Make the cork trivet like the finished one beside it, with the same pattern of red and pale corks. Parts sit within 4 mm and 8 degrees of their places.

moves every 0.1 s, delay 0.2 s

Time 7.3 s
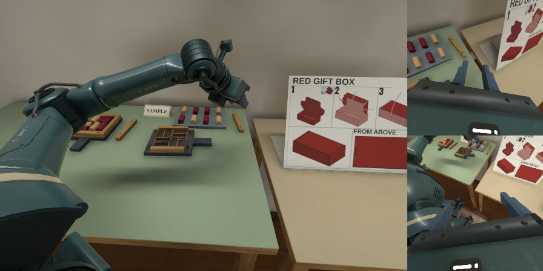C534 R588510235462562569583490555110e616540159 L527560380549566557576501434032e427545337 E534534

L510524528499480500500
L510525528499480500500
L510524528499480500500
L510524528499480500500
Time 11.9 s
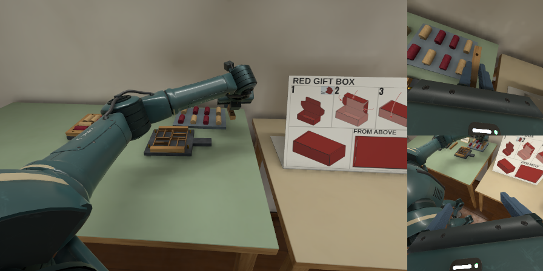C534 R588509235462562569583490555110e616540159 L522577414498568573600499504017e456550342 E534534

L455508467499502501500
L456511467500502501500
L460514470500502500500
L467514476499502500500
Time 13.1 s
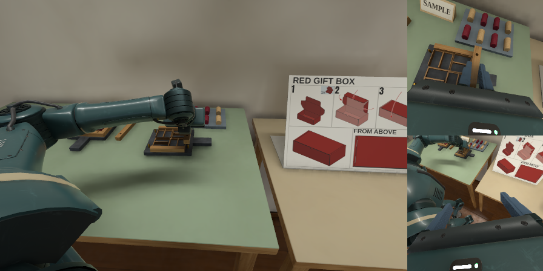C534 R588509235462562569583490555110e616540158 L488584388501569573600500498017e414550330 E534534

hold
L501505501500501500500
L502509501
L501511501
L500509500
L500509500
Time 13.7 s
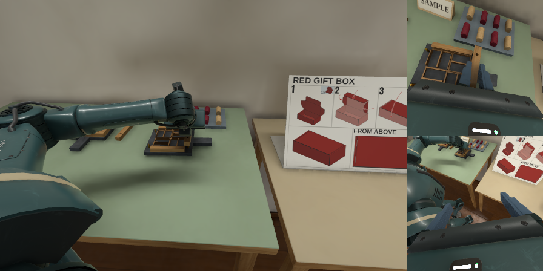C534 R588509235462562569583490555110e616540158 L488586389502569573600500497017e414551330 E534534

L500508500
L500508500
L500508500
L500509500
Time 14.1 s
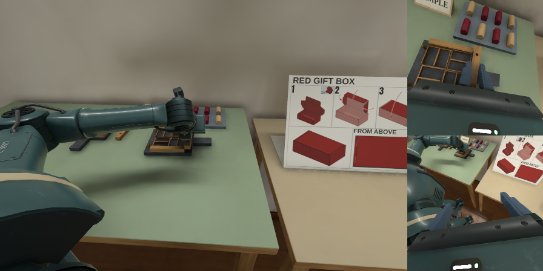C534 R588509235462562569583490555110e616540158 L488589389502568573600500497017e414552330 E534534

L500505500
L500502500
hold
hold
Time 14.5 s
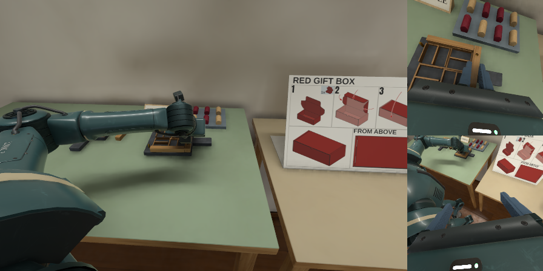C534 R588509235462562569583490555110e616540158 L488592389502569573600500497017e414553330 E534534

L500500500500500500510
L500500500500500500507
hold
hold
L500499500
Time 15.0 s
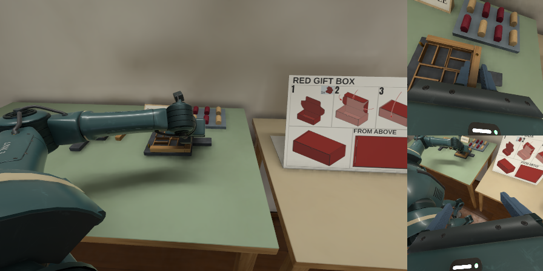C534 R588509235462562569583490555110e616540158 L488592389502568573600500497026e414553330 E534534

L500493500
L498485501500501500508
L490474502
L479467503499502500500
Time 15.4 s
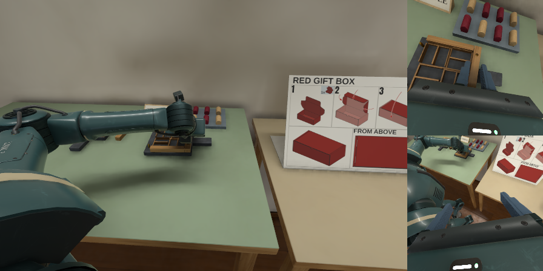C534 R588509235462562569583490555110e616540158 L488591389502568573600500497024e414552330 E534534

L464469505499503500500
L452478507498503500500
L445490509498503500500
L443498509499503500500
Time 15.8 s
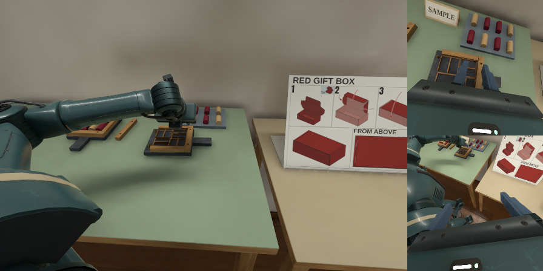C534 R588509235462562569583490555110e616540158 L480580390504569572600500494032e407548325 E534534

L442505509499503500500
L442507508498503500500
L443510508498503500500e480489467
L445512508498503501500e484494471
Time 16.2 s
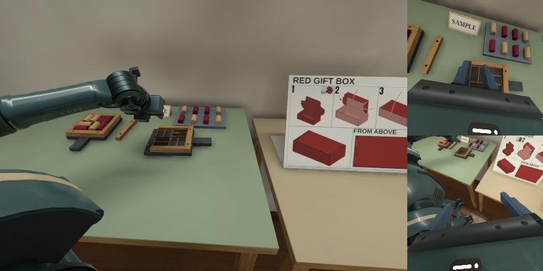C534 R588509235462562569583490555110e616540158 L456577394507571570599500490032e393541310 E534534

L451513508499503501500
L459514506499503500500
L472512504
L482509503
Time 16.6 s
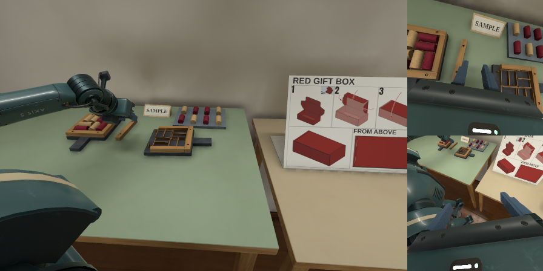C534 R588509235462562569583490555110e616540158 L434582397510572568599500485032e386538298 E534534

L491505501
L496502500
L500501500
hold
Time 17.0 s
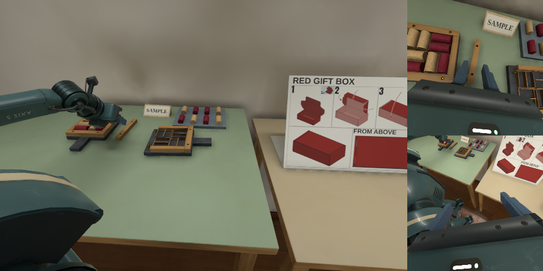C534 R588509235462562569583490555110e616540158 L425586398512573568599499484032e385537295 E534534

hold
hold
hold
L502505506499501501500
L503510513
